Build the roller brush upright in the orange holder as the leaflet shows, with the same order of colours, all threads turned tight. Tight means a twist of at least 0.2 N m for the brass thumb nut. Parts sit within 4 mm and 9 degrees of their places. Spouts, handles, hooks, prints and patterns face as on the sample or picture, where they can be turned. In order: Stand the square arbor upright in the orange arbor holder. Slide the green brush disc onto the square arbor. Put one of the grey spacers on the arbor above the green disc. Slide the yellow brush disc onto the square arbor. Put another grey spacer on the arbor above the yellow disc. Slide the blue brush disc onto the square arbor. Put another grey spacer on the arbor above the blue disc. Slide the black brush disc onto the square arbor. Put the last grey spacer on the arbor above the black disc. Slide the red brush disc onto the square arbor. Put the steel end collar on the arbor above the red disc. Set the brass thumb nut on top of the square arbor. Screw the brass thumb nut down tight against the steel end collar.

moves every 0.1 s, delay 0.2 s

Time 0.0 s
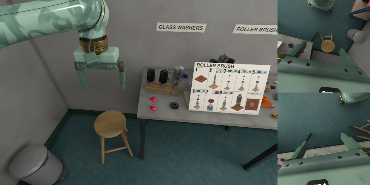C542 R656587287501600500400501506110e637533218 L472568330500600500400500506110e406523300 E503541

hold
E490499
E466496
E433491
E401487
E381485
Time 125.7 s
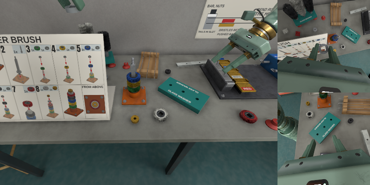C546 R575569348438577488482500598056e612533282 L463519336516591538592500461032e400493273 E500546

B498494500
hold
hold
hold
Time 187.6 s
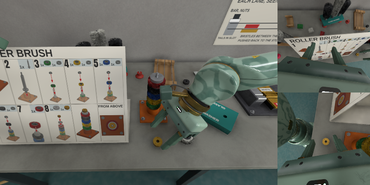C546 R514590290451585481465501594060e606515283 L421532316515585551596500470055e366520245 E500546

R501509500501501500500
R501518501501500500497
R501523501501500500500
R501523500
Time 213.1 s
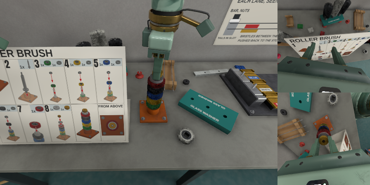C546 R514559323500600500468500405028e572489282 L421532316515585551596500470055e366520245 E500546

hold
hold
R500500500500492500515
R500500500500482500500
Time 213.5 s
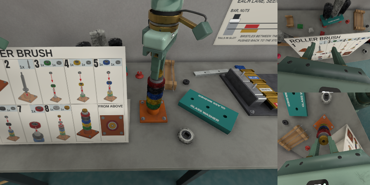C546 R514559323500600500454500411028e571488282 L421532316515585551596500470055e366520245 E500546

R500499500500466500500
R500499499500452500500
R500499499500446500500
R500500499500445500500
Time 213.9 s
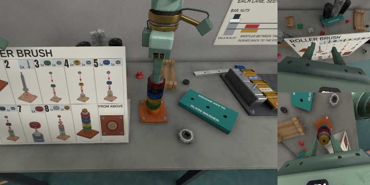C546 R514559324500600499490499401043e571489283 L421532316515585551596500470055e366520245 E500546

R500500500501444501500
R500500500501445500500
R500499499501445500500e500501501
R500499499500444500500
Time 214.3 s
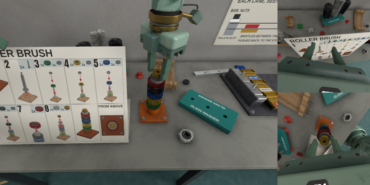C546 R514559324500600500574500433043e573492285 L421532316515585551596500470055e366520245 E500546

R500499499500444500500
R500500500501445500500
R500500500501445500500
R501499499500445500500
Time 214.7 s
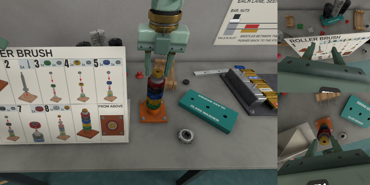C546 R514559323500600499600500499043e574493285 L421532316515585551596500470055e366520245 E500546

R500499499500445500500
R500500500501445500500
R500500500501444500500
R500499499500444500500e500500500
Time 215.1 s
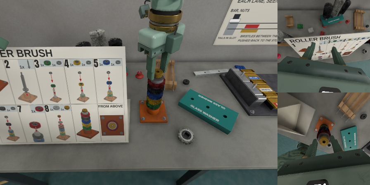C546 R514559324500600499568500573043e575495286 L421532316515585551596500470055e366520245 E500546

R500499499500445500500
R500499499500445500500
R500500499500445500500
R501500500500445500500
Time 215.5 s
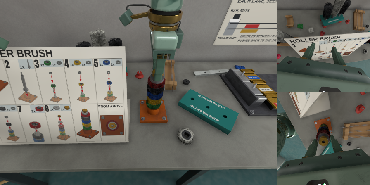C546 R514559323500600499481501598043e575496287 L421532316515585551596500470055e366520245 E500546

R500500500501444500500
R500499499501444500500
R500499499500445500500
R500499500500447500500e500499499
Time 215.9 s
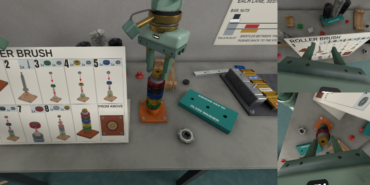C546 R514559324500600500414500552043e576497288 L421532316515585551596500470055e366520245 E500546

R500500500500460500500
R500500499500477500481
R500499499500496500500
R500499499500513500500
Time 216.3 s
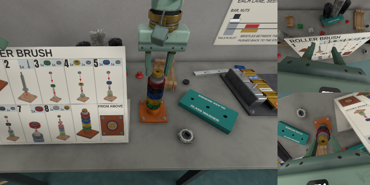C546 R514559324500600499400500497042e576497287 L421532316515585551596500470055e366520245 E500546

R500499499500532500500
R500499499500546500495
R500499499500551500500
R500499499499552500500
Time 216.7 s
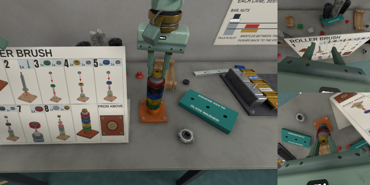C546 R514559323500600500407500536028e576497287 L421532316515585551596500470055e366520245 E500546

R500499499499552500500
R500500500499552501500
R500500499499552501500e499496498
R500500499500552500500
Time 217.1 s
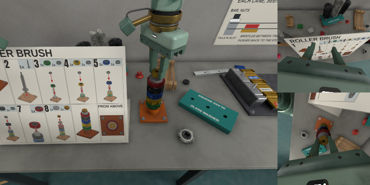C546 R514559323500600500450501587028e576497287 L421532316515585551596500470055e366520245 E500546

R500500499500552500500
R500500500499552500500
R500500500499553501500
R499500499499553501500
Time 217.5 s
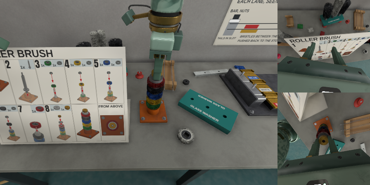C546 R514559324500600500526500597028e575495287 L421532316515585551596500470055e366520245 E500546

R499500499499552500500
R499500499499552500500
R500500499499552501500
R500500499499552501500
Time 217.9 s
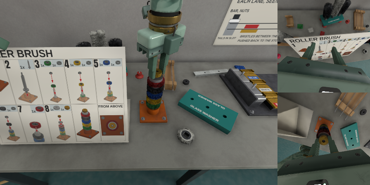C546 R514559324501600500587499550028e574495286 L421532316515585551596500470055e366520245 E500546

R500500499499552501500e499496497
R499500499500552501500
R499500499500552501500
R499500500500553501500
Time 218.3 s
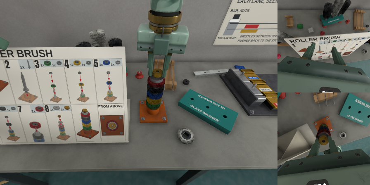C546 R514559324501600500593499464028e573493285 L421532316515585551596500470055e366520245 E500546

R499500500500553501500
R499500500500552501500
R500500500500552502500
R500500500500552501500
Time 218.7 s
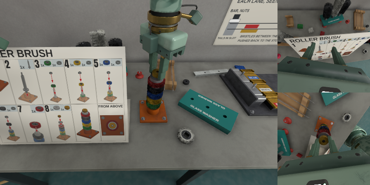C546 R514559324501600499549499413028e572492285 L421532316515585551596500470055e366520245 E500546

R500500500500552501500e498494495
R500500500500550501500
R500500500500538500500
R500500500500524500500
